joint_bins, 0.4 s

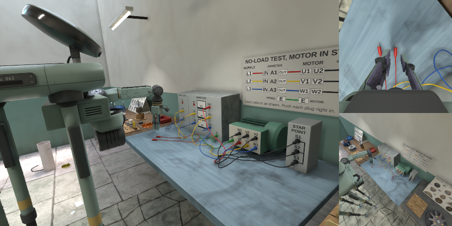R joints -91 110 85 106 -107 -94 -144, 593 294 82, -7 8 -99, 78 62 0, 26. Torso joints 594. Base. Camera 97 -759 437, 48 85 -23, 86 -51 -8

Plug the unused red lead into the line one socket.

127 126 130 130 130 130 128 56 128 128 128 128
